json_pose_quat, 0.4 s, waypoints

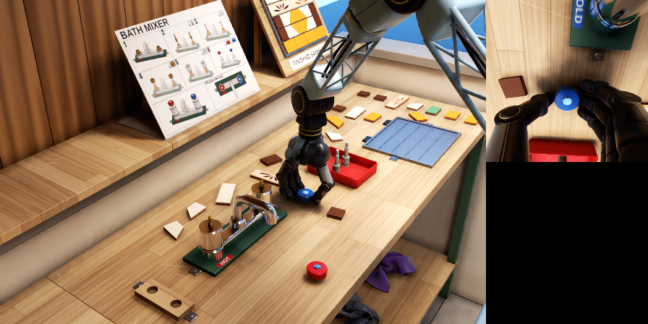R 704 -302 26, 2 0 -100, 100 -1 2, 45, tips 0 -35 176, 30 33 178, 0 33 178, -30 33 178. Camera 111 793 820, 52 -70 -49, -81 -59 -2
{"arm": {"position": [0.704, -0.302, 0.026], "rotation": [0.007, 0.711, 0.703, 0.007], "gripper": 0.045, "thumb": [0.000, -0.035, 0.176], "index": [0.030, 0.033, 0.178], "middle": [0.000, 0.033, 0.178], "ring": [-0.030, 0.033, 0.178]}}

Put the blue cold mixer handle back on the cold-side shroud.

{"arm": {"position": [0.704, -0.302, 0.036], "rotation": [0.008, 0.711, 0.703, 0.007], "gripper": 0.026, "thumb": [0.000, -0.017, 0.170], "index": [0.030, 0.025, 0.176], "middle": [0.000, 0.024, 0.176], "ring": [-0.030, 0.024, 0.176]}}
